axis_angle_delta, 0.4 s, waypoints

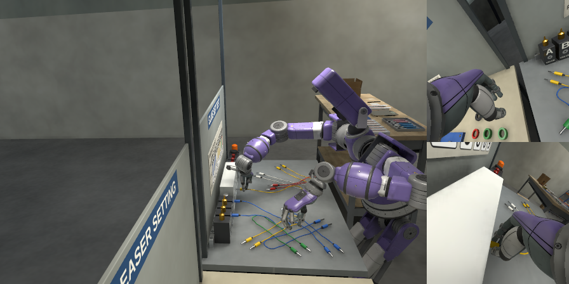R 551 -282 60, 5 -1 -100, -37 -93 0, 9, tips 15 33 124, 24 57 126, 6 57 125, -10 43 55. L 461 352 224, 1 0 -100, -98 -17 -1, 26, tips 15 -26 124, 23 -67 126, 6 -67 125, -10 -41 66. Base. Camera 782 1365 899, -4 -95 -32, -100 6 -5

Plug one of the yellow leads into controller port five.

right position: 1.1 -0.2 0.0; rotation: -0.26 -0.64 0.72 0.1; gripper: 0.0; thumb: 0.1 1.4 -0.5; index: -0.2 -0.9 -0.3; middle: 0.0 -0.5 -0.2; ring: 0.0 -0.1 0.1
left position: 0.0 0.0 0.0; gripper: 2.6; thumb: 0.0 0.0 0.0; index: 0.0 0.0 0.0; middle: 0.0 0.0 0.0; ring: 0.0 0.0 -0.1
base: 0.0 0.0 0.0
